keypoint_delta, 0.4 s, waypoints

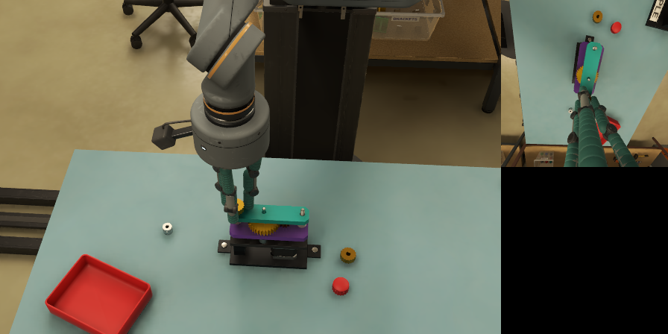R -38 739 560, 0 100 0, 74 0 -67, 24. Base. Camera 857, -2 76 65, 100 2 0

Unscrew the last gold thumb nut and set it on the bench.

R500500501498499513502499487
